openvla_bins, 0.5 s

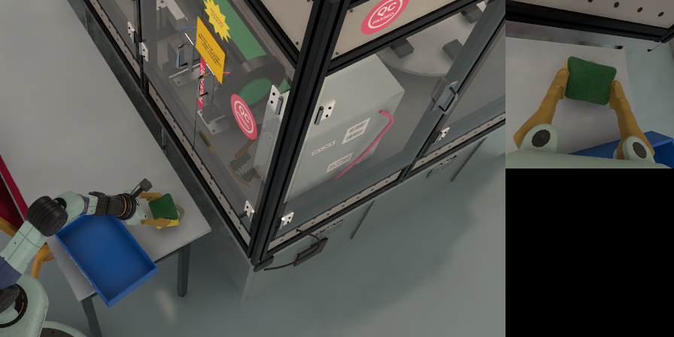R -257 114 2065, 61 11 79, 35 85 -39, 66. Camera 1963, 10 -46 -88

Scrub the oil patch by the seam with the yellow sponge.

128 130 130 128 128 129 163
